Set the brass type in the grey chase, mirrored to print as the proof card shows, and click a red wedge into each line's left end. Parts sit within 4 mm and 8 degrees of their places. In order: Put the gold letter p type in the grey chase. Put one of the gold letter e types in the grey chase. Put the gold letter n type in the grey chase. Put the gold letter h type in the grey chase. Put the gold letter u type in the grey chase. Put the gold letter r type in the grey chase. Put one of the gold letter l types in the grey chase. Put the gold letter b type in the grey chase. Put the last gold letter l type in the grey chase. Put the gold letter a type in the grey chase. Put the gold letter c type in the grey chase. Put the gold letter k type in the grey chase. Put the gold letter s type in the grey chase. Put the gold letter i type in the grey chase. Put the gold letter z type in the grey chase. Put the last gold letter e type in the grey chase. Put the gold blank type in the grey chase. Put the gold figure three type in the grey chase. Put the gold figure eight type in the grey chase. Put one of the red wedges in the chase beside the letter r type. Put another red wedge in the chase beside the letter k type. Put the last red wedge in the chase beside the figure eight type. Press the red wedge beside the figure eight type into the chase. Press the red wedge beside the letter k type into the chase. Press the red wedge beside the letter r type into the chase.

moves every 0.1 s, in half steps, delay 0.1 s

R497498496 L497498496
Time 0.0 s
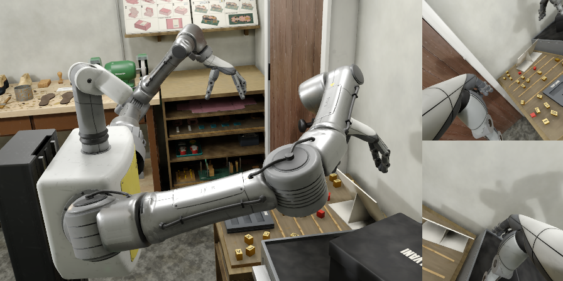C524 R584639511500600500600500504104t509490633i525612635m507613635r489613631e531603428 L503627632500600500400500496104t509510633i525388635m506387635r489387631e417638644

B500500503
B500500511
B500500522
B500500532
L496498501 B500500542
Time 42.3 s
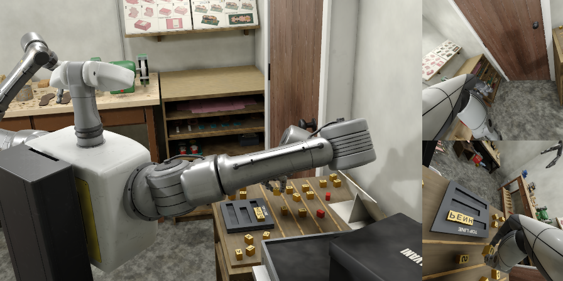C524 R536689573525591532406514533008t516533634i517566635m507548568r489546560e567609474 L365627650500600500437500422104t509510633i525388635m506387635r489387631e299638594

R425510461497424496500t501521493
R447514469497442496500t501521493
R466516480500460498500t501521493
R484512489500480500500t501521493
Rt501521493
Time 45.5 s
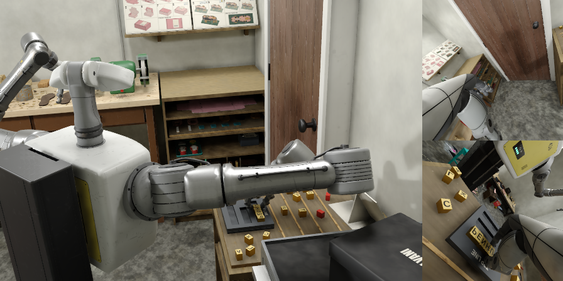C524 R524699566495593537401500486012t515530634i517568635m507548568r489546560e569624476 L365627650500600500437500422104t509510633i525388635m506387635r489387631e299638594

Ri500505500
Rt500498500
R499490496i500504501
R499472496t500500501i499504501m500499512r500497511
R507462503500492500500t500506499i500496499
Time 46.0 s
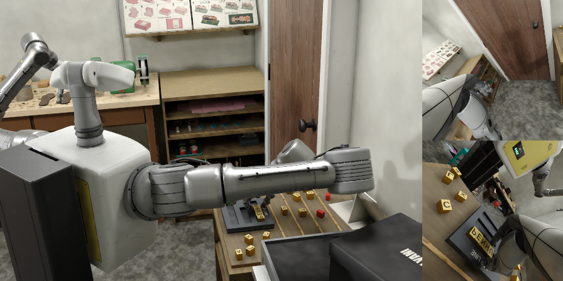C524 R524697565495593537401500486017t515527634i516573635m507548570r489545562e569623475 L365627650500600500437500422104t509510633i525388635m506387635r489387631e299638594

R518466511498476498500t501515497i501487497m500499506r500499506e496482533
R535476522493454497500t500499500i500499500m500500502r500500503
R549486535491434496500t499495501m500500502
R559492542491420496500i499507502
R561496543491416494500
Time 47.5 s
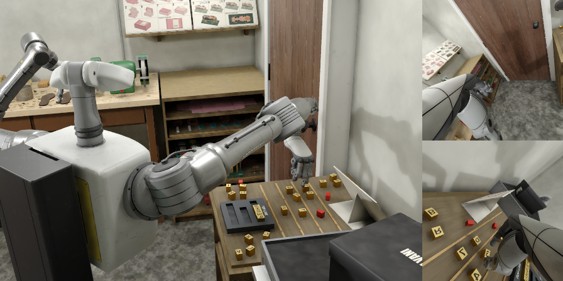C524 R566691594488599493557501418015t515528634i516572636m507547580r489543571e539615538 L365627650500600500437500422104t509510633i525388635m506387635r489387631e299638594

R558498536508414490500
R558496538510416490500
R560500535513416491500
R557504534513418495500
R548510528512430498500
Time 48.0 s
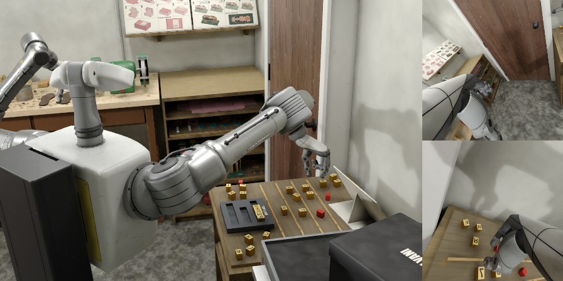C524 R582692605499600496598501481015t515528634i516572636m507547580r489543571e545608531 L365627650500600500437500422104t509510633i525388635m506387635r489387631e299638594

R536514518508450499500
R520512510506472499500
hold
R500500500504496497500
hold
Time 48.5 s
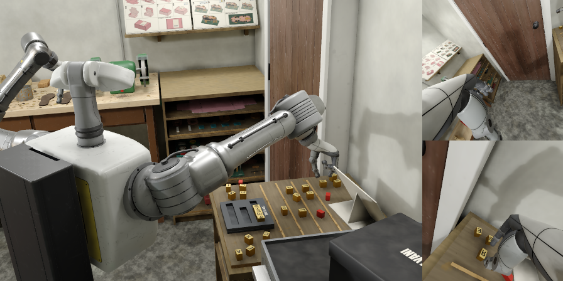C524 R587694608500600499600500506015t515528634i516572636m507547580r489543571e548609527 L365627650500600500437500422104t509510633i525388635m506387635r489387631e299638594

R501498496
R502512498
R501532504500498502500
R501540504500496502500
R500530500
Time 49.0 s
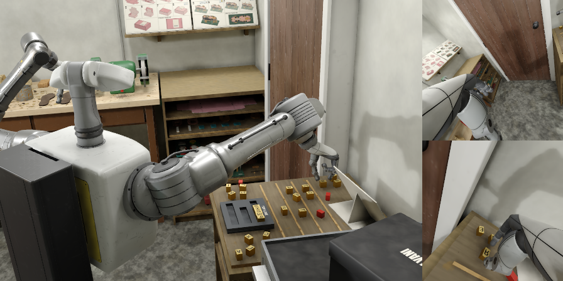C524 R587701609499600500600501508015t515528634i516572636m507547580r489543571e548612528 L365627650500600500437500422104t509510633i525388635m506387635r489387631e299638594

R500514498t501504500i500496500
Rt501506500i500494500
R499500496
Rt501504500i501494500
Rt500504499i501494498
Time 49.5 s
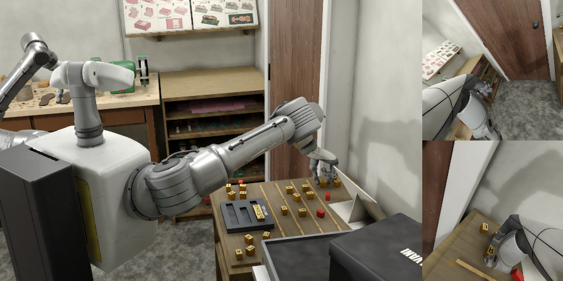C524 R587702609500600500600500508009t516533635i516568636m507547580r489543571e548614528 L365627650500600500437500422104t509510633i525388635m506387635r489387631e299638594

Rt501512496i502487495m500500497r500501497
Rt502520493i503480492r500500497
Rt502522493i503480493m500500496r500500497
R499484496t502521493m500500497r500500497
R499462496t502521493m500500497r500500497
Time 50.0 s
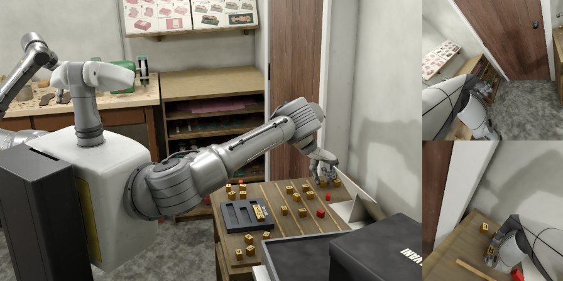C524 R587701609500600500600500508007t516534634i517566635m507547576r489544568e548613528 L365627650500600500437500422104t509510633i525388635m506387635r489387631e299638594

R495446493502508500500t502520493m500500497r500500497
R483444487500524502500t502520493m500500497r500501497
R467456478499546504500t502520493m500500497r500501497
R452472471499568504500t502520493i504480492m500500497r500501497
R442486464501580504500t502520493m500500497r500501497
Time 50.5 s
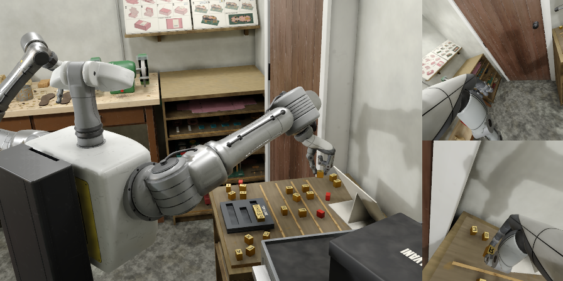C524 R580690605498600501597502476007t516534634i517566635m507547572r489545563e545606530 L365627650500600500437500422104t509510633i525388635m506387635r489387631e299638594

R440494461501584504500t502520493m500500497
R439498459501584506500t502520493m500501497r500501499
R439500459501586506500t502520493r500501499
R440500461501586506500t502520493
R438500461503584506500t502520493
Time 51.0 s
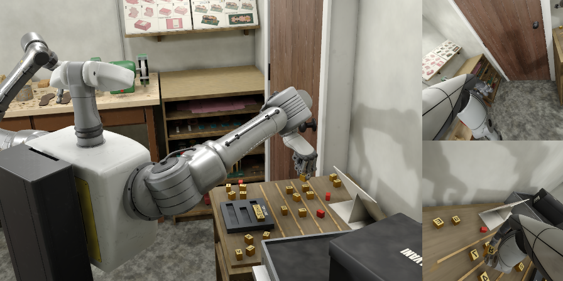C524 R562689595498600507545508411007t516534634i518566635m507548568r489546560e543609533 L365627650500600500437500422104t509510633i525388635m506387635r489387631e299638594

R437500459503584504500t502520493
R439500459503586504500t503520493
R440498461503586504500t503520493e522510476
R439500459505584503500t503520493
R438500461504584501500
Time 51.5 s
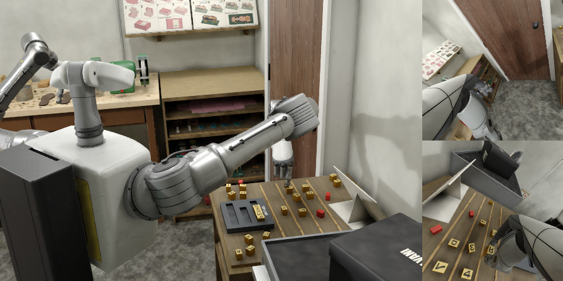C524 R548689586504599511476512404007t516534634i518566635m507548568r489546560e549611526 L365627650500600500437500422104t509510633i525388635m506387635r489387631e299638594

R438500461504586501500
R438498461504586501500
R438498461502586502500
R438500463502584500500
R438506463504582499500e525488440
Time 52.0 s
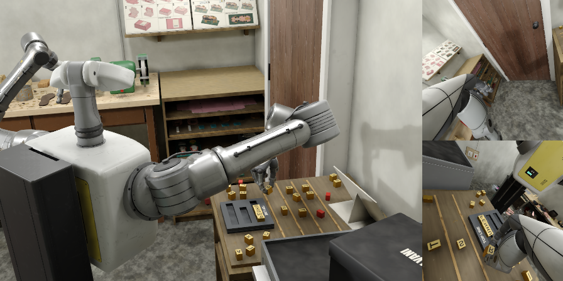C524 R531689576515599507415516450007t516534634i518566635m507548568r489546560e558610510 L365627650500600500437500422104t509510633i525388635m506387635r489387631e299638594

R447512469504570499500
R465514476502550502500
R481512487500528502500
R493508493500512502500
R497502496
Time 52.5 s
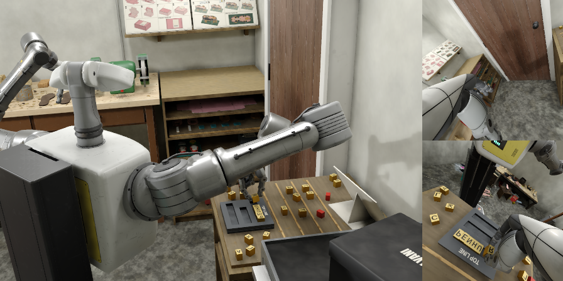C524 R523693571518598502402518487007t516534634i518566635m507548568r489546560e561608502 L365627650500600500437500422104t509510633i525388635m506387635r489387631e299638594

hold
hold
R501510496502504502500
R501520496502508502500
R501522494
R501514496
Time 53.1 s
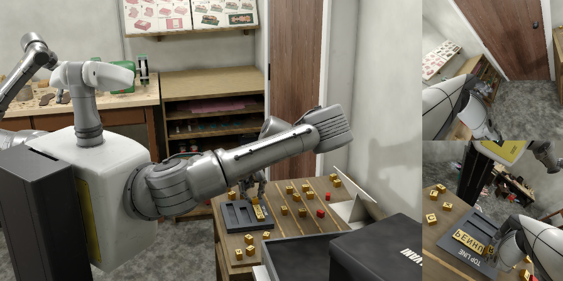C524 R523696571517599503402517490007t516534634i518566635m507548568r489546560e562610501 L365627650500600500437500422104t509510633i525388635m506387635r489387631e299638594

R497506496500502500500
R495502497500502502500
R499504496500500510500
R507506495499500518500t505520493
R511508494498500523500t506520493i502481493
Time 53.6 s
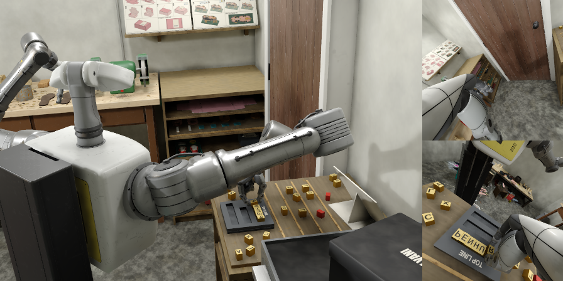C524 R523698571510600502401510491007t516534634i518566635m507548568r489546560e563614500 L365627650500600500437500422104t509510633i525388635m506387635r489387631e299638594

R509506496496500521500t506521493
R506504497498500513500t506520493
Rt506520494
Rt506520494
Rt506520494
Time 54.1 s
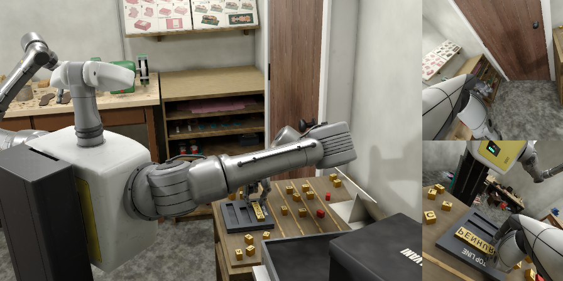C524 R524699570500600501400500491007t516534634i518566635m507548568r489546560e564619498 L365627650500600500437500422104t509510633i525388635m506387635r489387631e299638594

Rt506520493
Rt506520493
Rt503510497i500490497
Rt500499500i500499500
Ri500501500
hold
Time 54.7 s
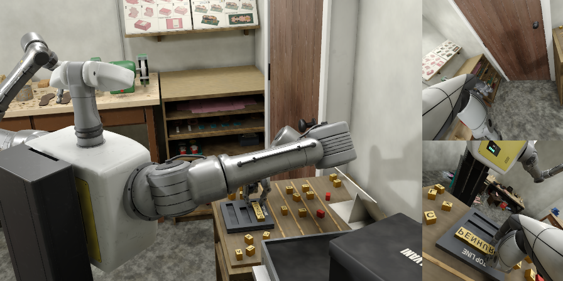C524 R524699570500600501400500491009t516532634i517567636m507548568r489546560e564619498 L365627650500600500437500422104t509510633i525388635m506387635r489387631e299638594

Rt500500499i500501500
Rt500499500i500501500
Rt499497500i500504500
Rt499497500i500505500
Rt500498500
